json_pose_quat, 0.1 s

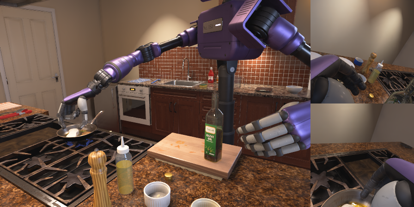R 1034 89 79, 16 31 -94, 98 -18 10, 41, tips 26 34 213, 26 127 215, 11 76 130, -17 70 115, -37 68 104. L 308 688 209, 51 -71 -48, -82 -58 -2, 89, tips 26 -24 218, 37 -140 219, 7 -140 219, -22 -141 212, -48 -144 191. Camera 794 1336 504, -20 -95 -25, -98 21 -3
{"right": {"position": [1.034, 0.089, 0.079], "rotation": [0.068, -0.751, -0.637, -0.162], "gripper": 0.041, "thumb": [0.026, 0.034, 0.213], "index": [0.026, 0.127, 0.215], "middle": [0.011, 0.076, 0.130], "ring": [-0.017, 0.070, 0.115], "little": [-0.037, 0.068, 0.104]}, "left": {"position": [0.308, 0.688, 0.209], "rotation": [0.226, 0.762, -0.402, 0.456], "gripper": 0.089, "thumb": [0.026, -0.024, 0.218], "index": [0.037, -0.140, 0.219], "middle": [0.007, -0.140, 0.219], "ring": [-0.022, -0.141, 0.212], "little": [-0.048, -0.144, 0.191]}}

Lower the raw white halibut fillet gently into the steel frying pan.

{"right": {"position": [1.021, 0.084, 0.123], "rotation": [0.073, -0.749, -0.640, -0.153], "gripper": 0.036, "thumb": [0.027, 0.037, 0.215], "index": [0.028, 0.116, 0.204]}, "left": {"rotation": [0.225, 0.763, -0.401, 0.455], "gripper": 0.090, "thumb": [0.027, -0.024, 0.218], "index": [0.036, -0.140, 0.219]}}
